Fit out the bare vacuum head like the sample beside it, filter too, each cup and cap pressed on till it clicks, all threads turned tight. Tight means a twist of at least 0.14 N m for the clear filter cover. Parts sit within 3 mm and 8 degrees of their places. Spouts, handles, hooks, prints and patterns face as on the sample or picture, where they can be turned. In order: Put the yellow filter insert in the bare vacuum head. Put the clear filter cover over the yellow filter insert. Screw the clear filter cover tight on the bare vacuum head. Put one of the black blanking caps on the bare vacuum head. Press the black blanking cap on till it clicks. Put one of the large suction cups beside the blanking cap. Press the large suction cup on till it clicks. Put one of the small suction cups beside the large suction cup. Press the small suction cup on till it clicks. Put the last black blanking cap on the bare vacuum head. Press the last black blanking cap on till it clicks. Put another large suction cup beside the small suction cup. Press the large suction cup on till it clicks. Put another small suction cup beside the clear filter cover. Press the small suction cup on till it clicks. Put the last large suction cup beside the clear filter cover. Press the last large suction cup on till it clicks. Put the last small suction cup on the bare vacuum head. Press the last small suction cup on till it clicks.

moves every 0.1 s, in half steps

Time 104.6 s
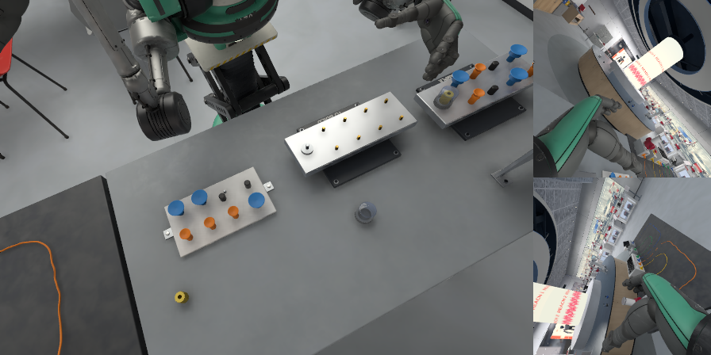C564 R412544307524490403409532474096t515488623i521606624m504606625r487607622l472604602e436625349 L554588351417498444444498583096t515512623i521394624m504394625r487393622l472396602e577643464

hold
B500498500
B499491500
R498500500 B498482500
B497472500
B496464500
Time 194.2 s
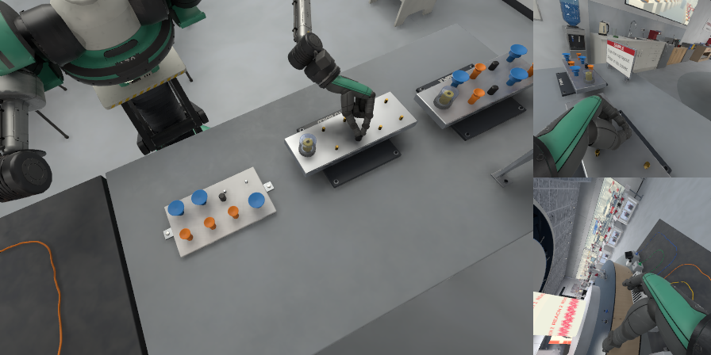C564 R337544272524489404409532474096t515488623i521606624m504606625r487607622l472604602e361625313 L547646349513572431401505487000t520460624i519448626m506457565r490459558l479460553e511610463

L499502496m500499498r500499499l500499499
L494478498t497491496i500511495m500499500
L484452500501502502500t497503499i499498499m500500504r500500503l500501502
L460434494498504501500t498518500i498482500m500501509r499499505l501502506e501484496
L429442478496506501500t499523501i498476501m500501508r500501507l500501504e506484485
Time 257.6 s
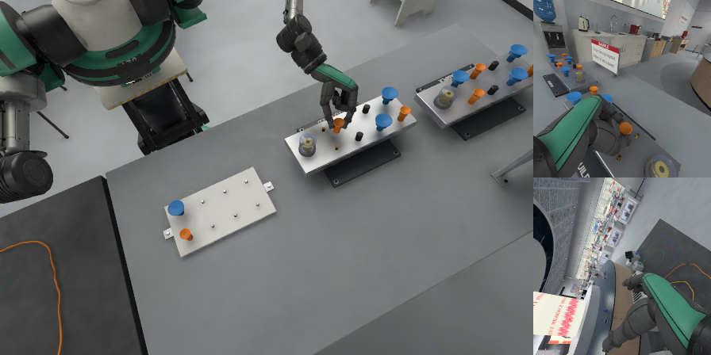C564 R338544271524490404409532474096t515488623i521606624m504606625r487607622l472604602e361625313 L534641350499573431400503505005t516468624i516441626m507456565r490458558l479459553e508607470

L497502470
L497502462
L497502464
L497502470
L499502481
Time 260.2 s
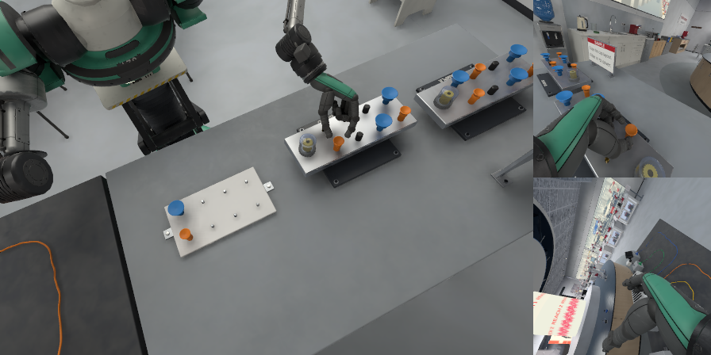C564 R338544271524490404409532474096t515488623i521606624m504606625r487607622l472604602e361625313 L534642345499573431400503505015t515474624i515433625m506456568r490460562l479460555e510610464

L497484487
L498492485t499495500i500507500
L499498487i500506500
L500502492t500496500i501507500
L499506496t500495500i501507499
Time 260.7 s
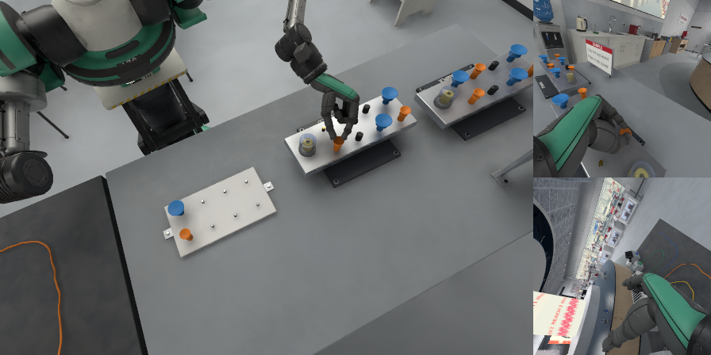C564 R338544271524490404409532474096t515488623i521606624m504606625r487607622l472604602e361625313 L533640342499573431400503505001t515466624i516444626m506457574r490459566l478461560e511611461

L498512499t500495500e501496498
L500516500t500495500e501494504
L500520500t500495500
L500530500t499497499
L502540501t498495498i501505499m500500499r500500499l501500499
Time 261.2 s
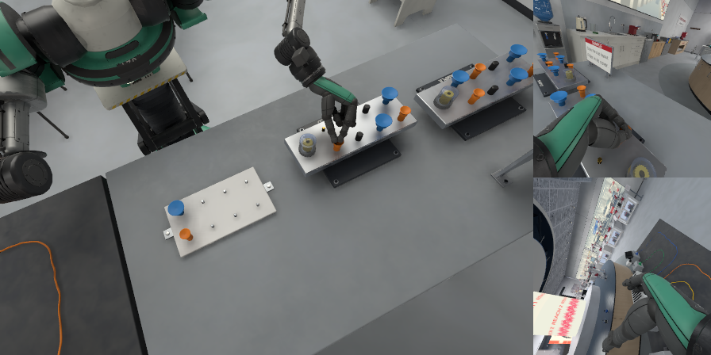C564 R337544272524490404409532474096t515488623i521606624m504606625r487607622l472604602e361625313 L533642342499572430400503505000t520460625i517448625m506457574r490459566l478461560e511610462

L504546499502500501500t496491496i501510496m500500497r500500497l501500497
L506550500t495487495i502513495
L505554497t495487495i502513494m500500497r500500497
Lm500500497r500500497l500500498
Lm500500497l500500498
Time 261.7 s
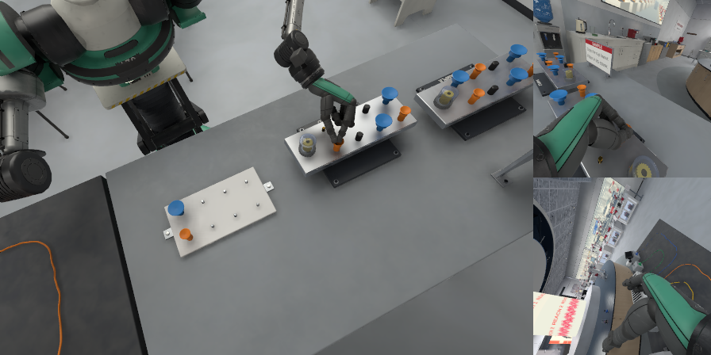C564 R336544272524489404409532474096t515488623i521606624m504606625r487607622l472604602e361625313 L533643342500570428400505505000t522460624i517450625m506457570r490460562l479461557e511611462

Lm500500497r500500497l500500498
Lm500500497r500500497l501499498
hold
L503546495i502512495m500500497r500499497l500499498
L503534495
